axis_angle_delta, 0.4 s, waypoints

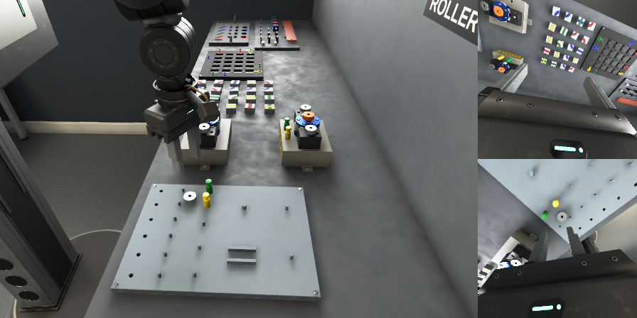R 486 -190 98, 0 0 -100, -59 -80 0, 36. L 590 229 332, 0 0 -100, 0 100 0, 110. Base. Camera 573 -646 449, 2 79 -62, 100 -3 -2

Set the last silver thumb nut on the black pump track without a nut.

right position: -0.3 -1.6 -5.1; rotation: -0.01 0.00 1.00 31.7
left position: 0.0 0.0 0.0
base: 0.0 0.0 0.0
